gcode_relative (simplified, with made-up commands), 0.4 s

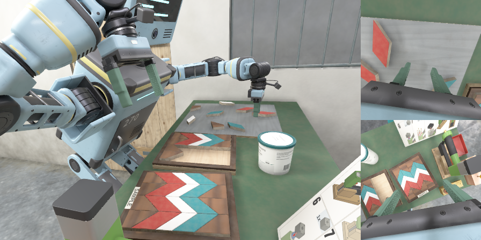R 399 -332 331, 33 -8 -94, -1 -100 8, 110. L 562 353 66, -1 0 -100, -2 -100 0, 52. Base. Camera 670 -705 444, -42 83 -36, 90 42 -7

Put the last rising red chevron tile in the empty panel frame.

T2 G91 G1 X18.6 Y81.1 Z-5.5 A-0.1 B-0.1 C-3.1 S52.5
